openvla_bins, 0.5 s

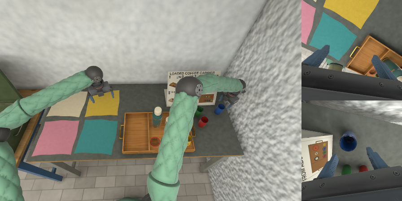R 557 25 1146, -3 58 82, 45 74 -50, 74. L -298 -13 947, -3 58 82, 94 -26 22, 110. Base. Camera 1902, 3 -58 -82

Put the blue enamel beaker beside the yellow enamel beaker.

133 127 139 128 128 128 172 128 128 127 128 128 128 255 128 128 128
